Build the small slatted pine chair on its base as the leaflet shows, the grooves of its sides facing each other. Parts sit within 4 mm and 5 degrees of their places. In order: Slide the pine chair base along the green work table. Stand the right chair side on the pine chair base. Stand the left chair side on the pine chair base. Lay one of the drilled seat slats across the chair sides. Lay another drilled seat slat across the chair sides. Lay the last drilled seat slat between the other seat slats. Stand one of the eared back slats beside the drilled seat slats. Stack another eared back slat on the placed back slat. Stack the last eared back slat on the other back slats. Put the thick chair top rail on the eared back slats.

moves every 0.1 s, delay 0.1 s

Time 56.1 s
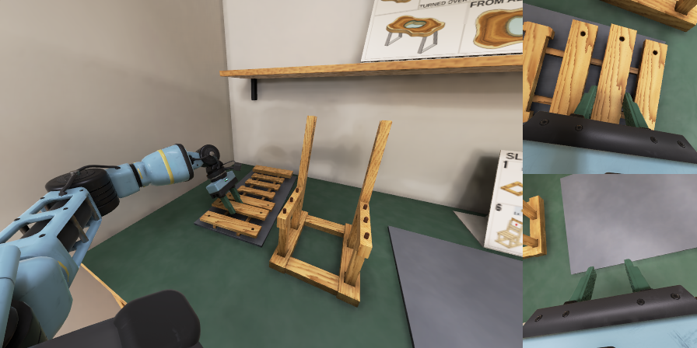C526 R600572254526582551589500454052e623560166 L482599383544588482461501408045e407552334 E543526

L508454492
L509452490499501500500
L510451489e508487505
L512453488500501500500e510486505
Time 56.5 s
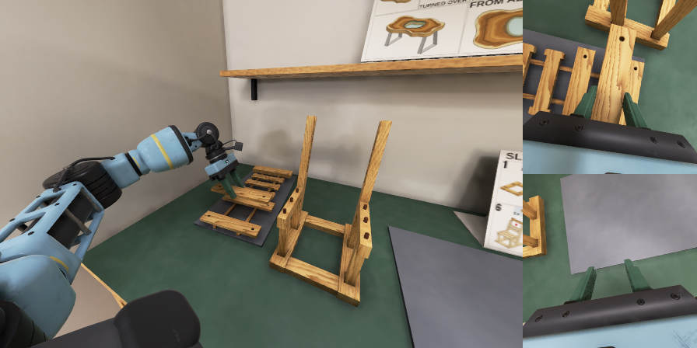C526 R600572254526582551589500454052e623560166 L485579380544588482461501408045e409548335 E543526

L516456483e511488504
L520461478e513487505
L526468472500501500500
L530476468500502500500
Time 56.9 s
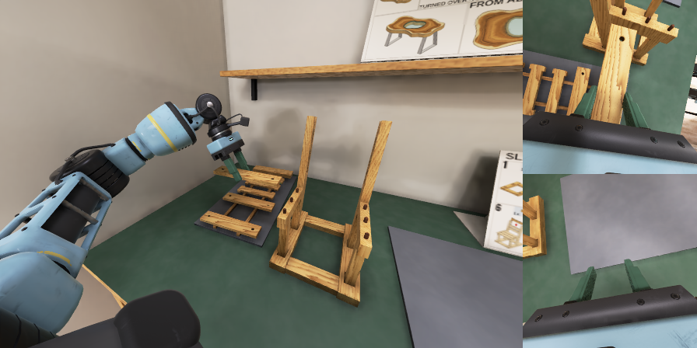C526 R600573254526582551589500454052e623560166 L492560372543588482461501408045e413542337 E543526

L533486465
L534493464499501500500
L534498463499502500500
L534499463
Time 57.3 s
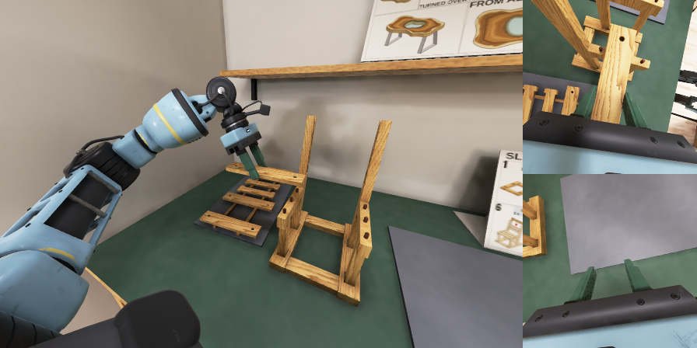C526 R600572254526582551589500454052e623560166 L506553357543589481459500409045e420539339 E543526

L535500463500501500500e520493505
L535500463500501500500e524491505
L535500463500502500500e527493505
L534501464e527493504
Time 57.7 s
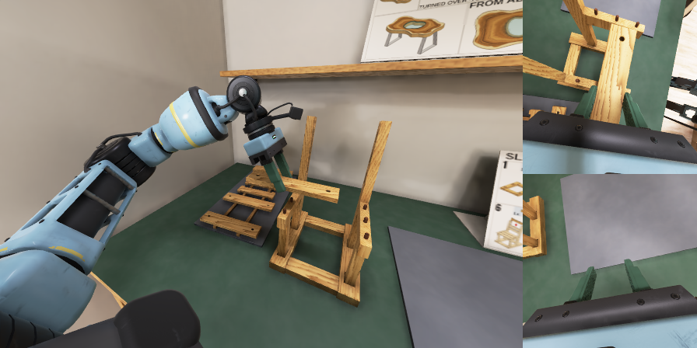C526 R600573254526582551589500454052e623560166 L521553341542589480457500410045e429537342 E543526

L530505469500501500500
L523510475
L513516486
L504518495
